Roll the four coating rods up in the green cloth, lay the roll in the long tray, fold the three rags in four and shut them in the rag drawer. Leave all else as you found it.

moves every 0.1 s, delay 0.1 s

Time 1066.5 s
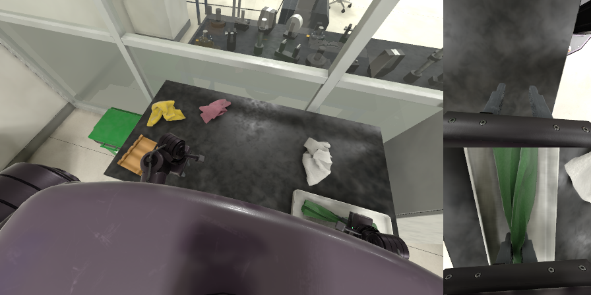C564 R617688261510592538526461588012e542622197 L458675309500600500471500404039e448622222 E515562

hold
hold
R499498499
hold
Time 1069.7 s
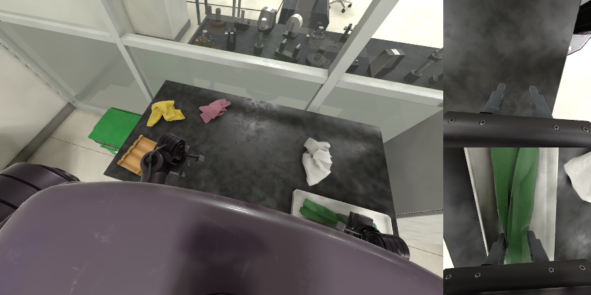C564 R616688260510592537526462589034e542622197 L458675309500600500471500404039e447622222 E515562

R498501494
R498495494
R498491493499501500500
R498489493
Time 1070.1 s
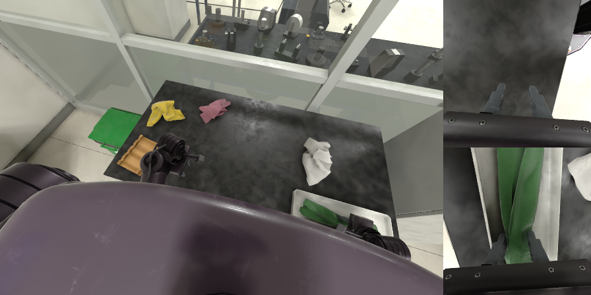C564 R616687258509593537527462589034e542622196 L458675309500600500471500404039e447622222 E515562

R498488495
R498488497499500501500
R498487498497500502500
R499487499494500502503e516503502
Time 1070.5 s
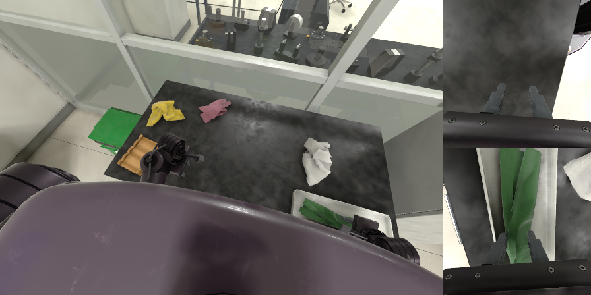C564 R615682257508593535528464589034e542622196 L458675309500600500471500404039e448622222 E515562

R499486501493500501500e526501496
R499485503493500501504e543493479
R498486504493500502500e564480462
R497487504493500503503e577468461
